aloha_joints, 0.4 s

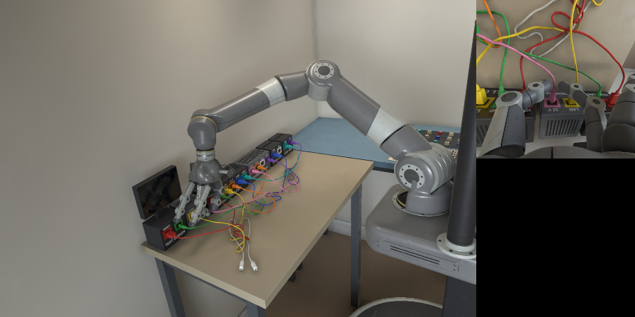R joints 14 53 66 83 -66 82 -68, 615 300 62, -2 14 -99, -15 98 14, 12, tips 0 -21 175, 30 126 155, 0 15 177, -30 126 155. Torso joints 606. Base. Camera -143 940 653, 63 -67 -40, -76 -64 -13
[0.242, 0.922, 1.145, 1.454, -1.153, 1.429, -1.193, 0.08, 0.000, -0.021, 0.175, 0.030, 0.126, 0.155, 0.000, 0.015, 0.177, -0.030, 0.126, 0.155, 0.606, 0.000, 0.000, 0.000]

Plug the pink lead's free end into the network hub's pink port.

[0.239, 0.922, 1.144, 1.453, -1.157, 1.434, -1.197, 0.10, 0.000, -0.021, 0.175, 0.030, 0.125, 0.157, 0.000, 0.017, 0.178, -0.030, 0.125, 0.156, 0.606, 0.000, 0.000, 0.000]
